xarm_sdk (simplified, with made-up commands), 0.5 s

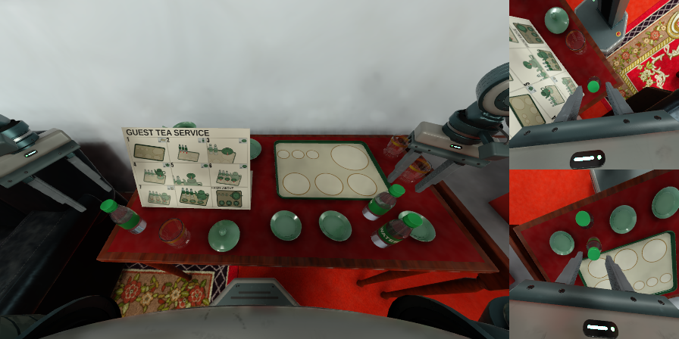R 405 -439 201, 0 0 -100, 49 87 0, 56. L 361 403 217, -10 -18 -98, -87 50 0, 57. Base. Head 0 50. Camera 130 -26 593, 64 1 -77, 0 -100 -2
right.set_servo_cartesian([405.4, -438.9, 201.2, 179.8, 0.0, 150.4])
right.set_gripper_position(372)
left.set_servo_cartesian([360.6, 402.8, 216.8, -180.0, -11.8, -119.8])
left.set_gripper_position(376)
base.move(0.0, 0.0, 0.0)
head.move(-0.1, 50.0)

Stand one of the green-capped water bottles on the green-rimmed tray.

right.set_servo_cartesian([405.0, -439.6, 164.8, 179.8, 0.2, 150.5])
left.set_servo_cartesian([360.5, 402.5, 216.9, -180.0, -11.8, -119.8])
base.move(-0.1, 0.0, 0.0)
